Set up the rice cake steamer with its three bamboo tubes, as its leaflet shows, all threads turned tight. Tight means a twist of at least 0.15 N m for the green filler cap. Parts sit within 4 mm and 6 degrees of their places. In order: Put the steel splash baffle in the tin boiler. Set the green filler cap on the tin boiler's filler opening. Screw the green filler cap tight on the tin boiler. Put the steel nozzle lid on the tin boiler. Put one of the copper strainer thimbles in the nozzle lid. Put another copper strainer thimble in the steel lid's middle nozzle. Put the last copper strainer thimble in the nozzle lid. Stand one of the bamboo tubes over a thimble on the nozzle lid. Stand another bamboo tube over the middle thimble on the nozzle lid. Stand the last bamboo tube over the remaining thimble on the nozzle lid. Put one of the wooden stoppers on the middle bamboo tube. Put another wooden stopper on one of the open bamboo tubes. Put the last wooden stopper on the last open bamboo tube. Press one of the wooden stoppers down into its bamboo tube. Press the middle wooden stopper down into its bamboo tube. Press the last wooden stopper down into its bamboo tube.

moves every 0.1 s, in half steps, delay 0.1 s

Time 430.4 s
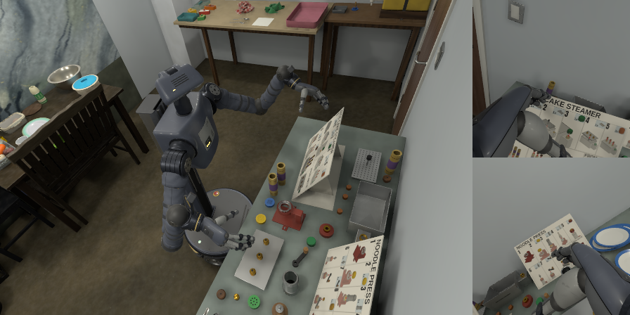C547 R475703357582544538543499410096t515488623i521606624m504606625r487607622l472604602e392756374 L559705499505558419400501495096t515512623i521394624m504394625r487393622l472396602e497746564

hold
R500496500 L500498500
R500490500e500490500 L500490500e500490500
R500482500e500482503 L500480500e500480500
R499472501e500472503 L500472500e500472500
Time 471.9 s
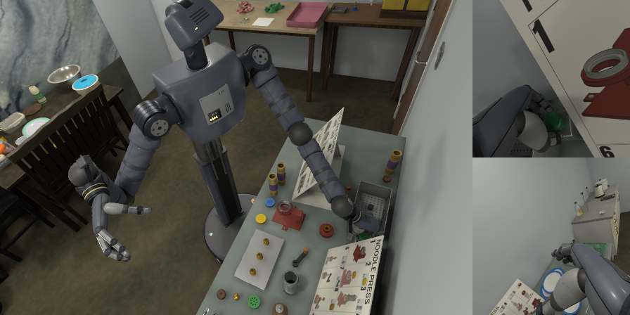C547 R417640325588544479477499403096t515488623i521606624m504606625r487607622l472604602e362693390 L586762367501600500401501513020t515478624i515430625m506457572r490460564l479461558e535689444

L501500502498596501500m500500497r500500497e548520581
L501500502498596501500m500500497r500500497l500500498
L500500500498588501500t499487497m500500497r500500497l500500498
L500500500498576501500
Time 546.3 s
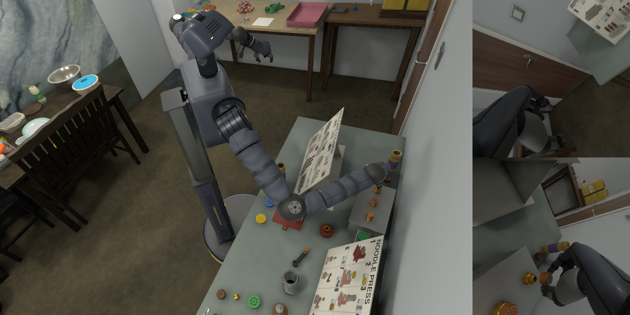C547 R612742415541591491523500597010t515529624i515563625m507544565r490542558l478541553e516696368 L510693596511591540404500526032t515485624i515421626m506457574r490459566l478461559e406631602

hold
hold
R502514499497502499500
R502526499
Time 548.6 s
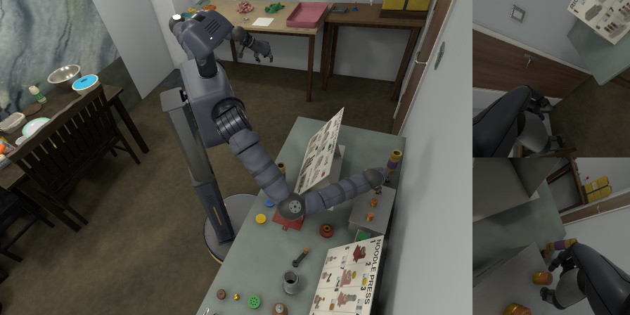C547 R613751415541590489524501597020t514523624i515571626m507544567r490541560l478540554e516699370 L510693596511591540404500526032t515485624i515421626m506457574r490459566l478461559e406631602

R504478503m500500503r500500502l500500504
R510458511r500500502l501500502
R528460535499504498500r500500502
R547472562499508498500t500497500i500503500m500500501r500500502l501500501
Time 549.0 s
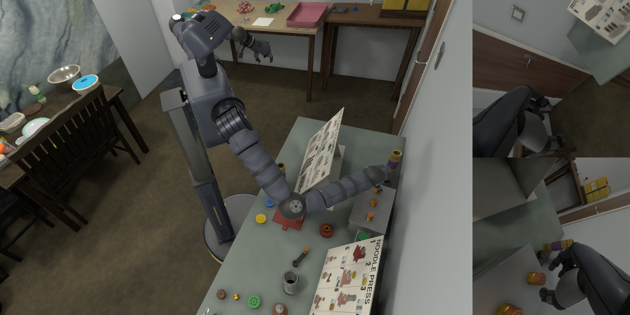C547 R614746416541590489524501597021t515522624i515572626m507544573r490541563l478539559e517698370 L510693596511591541404500526032t515485624i515421626m506457574r490459566l478461559e406631602

R558482576501508497500t500492500i500508500
R559486578501508497500t500492500
R558490576499508498500r500499501
R558490576498508496500
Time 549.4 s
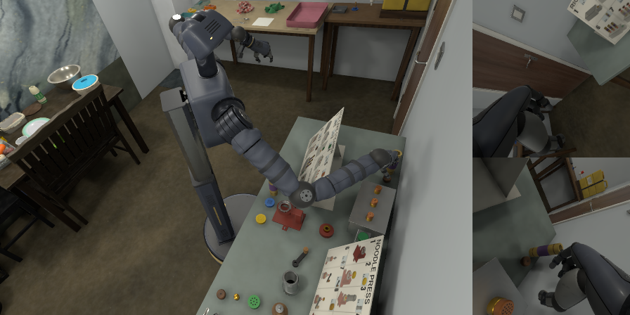C547 R625741431542590486529501596031t515516624i515578626m507544574r490541565l479539560e528699383 L510693596511591540404500526032t515485624i515421626m506457574r490459566l478461559e406631602

R558490576500508496500r500499501
R558490576500508496500
R557494575500510496500
R553502570499508498500
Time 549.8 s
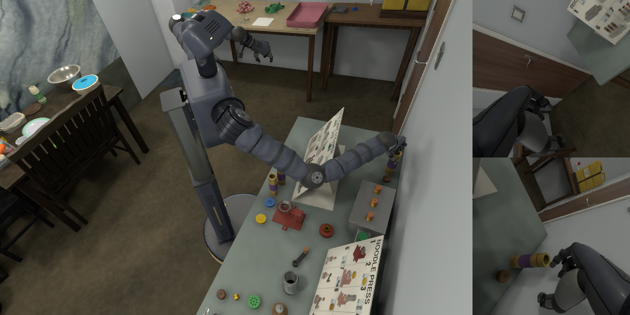C547 R638739448542589484535500594034t515513624i515580626m507544574r490540566l479539560e540697401 L510693596511591541404500526032t515485624i515421626m506457574r490459566l478461559e406631602

R536516547499506498500
R517524521
R504520505501502497500
hold
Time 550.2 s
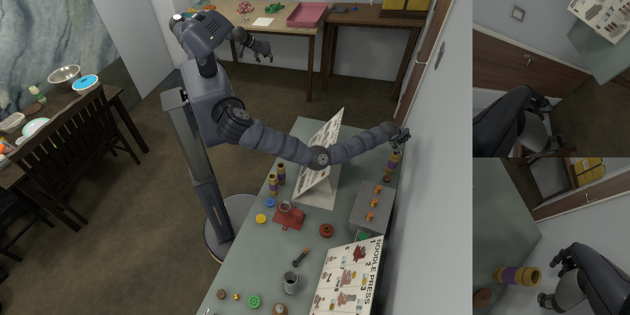C547 R646742459542589481540501592034t515513624i515580626m507544574r490540566l479539560e546693415 L510693597511591540404500526032t515485624i515421626m506457574r490459566l478461559e406631602

hold
hold
R500518500t500501500i500499500
R499536498t500505500i500495499m500500499l500500499
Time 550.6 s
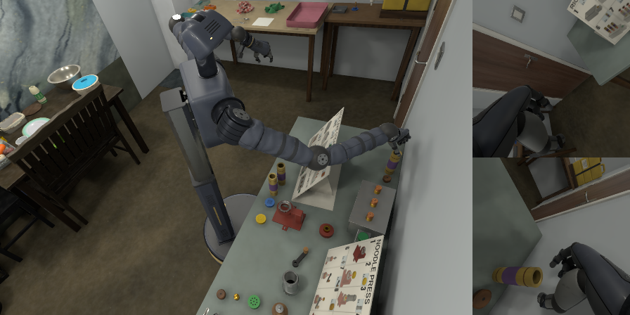C547 R647743459543588481540500592034t515513624i515580626m507544574r490540566l479539560e546694415 L510693596511591541404500526032t515485624i515421626m506457574r490459566l478461559e406631602

R499540498t500503500i500498500m499500500l500499500
R499534498t500505500i500495500m500500499l500500499
R500526500t500502500i500497500m500500501l500500501
R500518500t500504500i500495500
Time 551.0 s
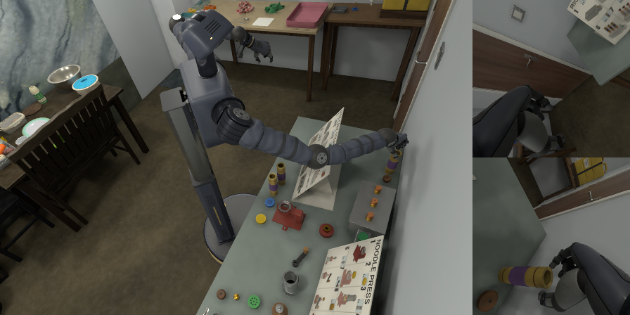C547 R647750458543588481540500592029t515517624i515576626m506544574r490540566l479539559e545695418 L510693596511591540404500526032t515485624i515421626m506457574r490459566l478461559e406631602

R500508500t500504500i500495500
Rt500504500i500495500
Rt501500500i500499500l500500499
R499500498t501505499i501494499m500500499r500500499
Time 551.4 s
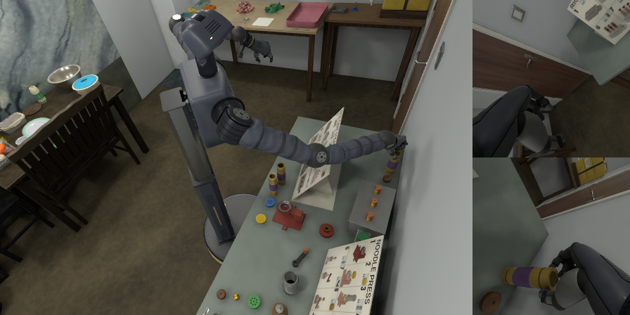C547 R647753459543588481540500592023t515520624i515572626m506544574r490540566l479539560e545695419 L510693596511591540404500526032t515485624i515421626m506457574r490459566l478461559e406631602

Rt501511498i501489497m500500497r500500497l501500497
Rt501515497i502485496
R500496500i501486497m500500497r500500497l501501497
R499476498t500515497m500500497r500500497l501500497
